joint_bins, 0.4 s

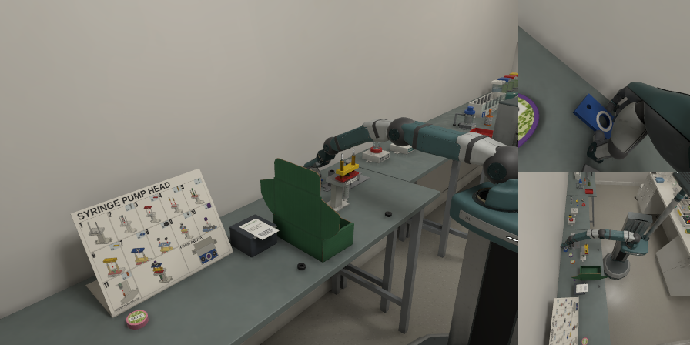R joints 85 80 38 24 -2, 138 -780 -3, -2 -1 -100, 11 -99 0, 24, tips 16 20 106, 16 74 107, 6 44 65. Torso joints 638. Base. Camera 1136 545 763, -44 -81 -39, -87 50 -4

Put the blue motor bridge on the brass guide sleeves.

128 122 141 118 177 26 128 128 128 128 128 128 128 129 127 128 128 128 128
